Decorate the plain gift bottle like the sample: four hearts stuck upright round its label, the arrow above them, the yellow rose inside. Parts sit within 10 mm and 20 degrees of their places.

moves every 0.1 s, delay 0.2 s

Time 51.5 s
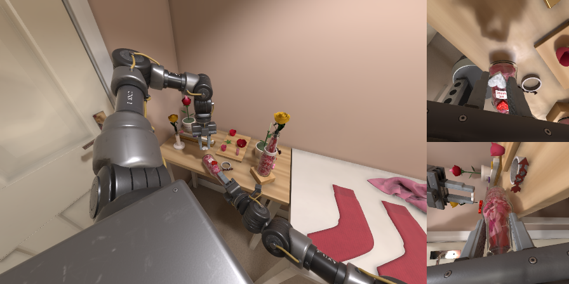C540 R507630348452516586536593502037e586604247 L489619380503598480596502526028e435529369 E554539

hold
hold
hold
L500500500
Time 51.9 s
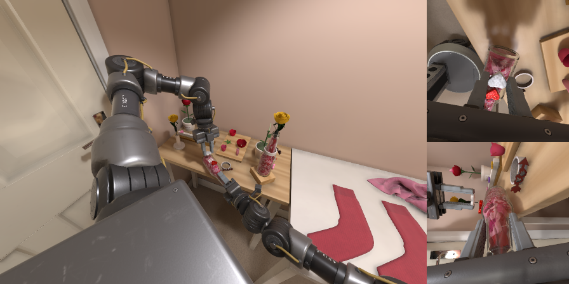C540 R507630348452516586536593502037e586604247 L493620373508598485587500550028e431532368 E554539

hold
L501501500
L503505501500502500500
L505510502501504499500
L504512501
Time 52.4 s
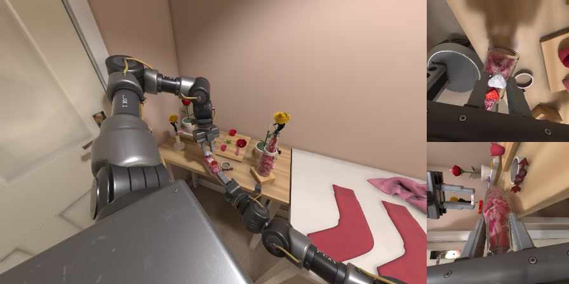C540 R507630348452516586536593502037e586604247 L493620373508598485587500550028e431532368 E554539

L502512499
L500509498
L500506499
L501503499
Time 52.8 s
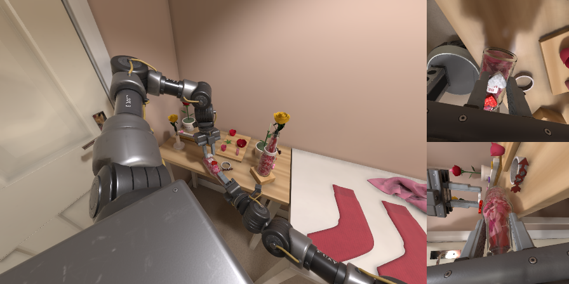C540 R507630348452516586536593502037e586604247 L494625373509599485588499547028e433532369 E554539

L500501500500500500510
L500500500
hold
hold
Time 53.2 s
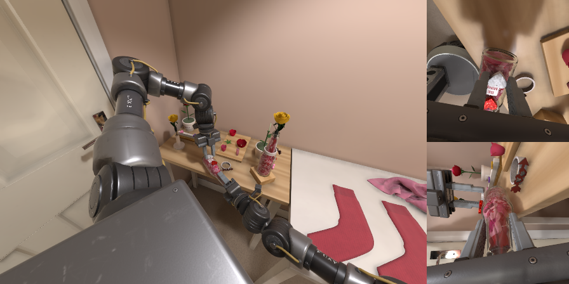C540 R507630348452516586536593502037e586604247 L494626373509598485588499547032e433533369 E554539

L500499500
L500495500
L500492500
L500492499
hold
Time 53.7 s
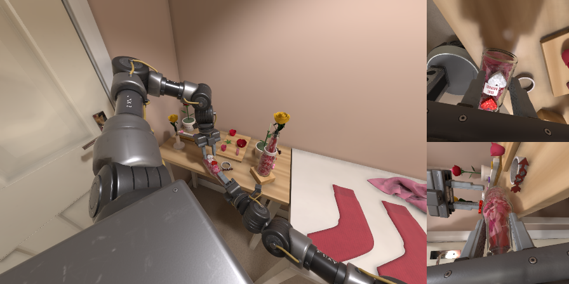C540 R507630348452516586536593502037e586604247 L494625373509598485588499547038e433533369 E554539

L500498499
L500500499
L500500499500500500471
hold
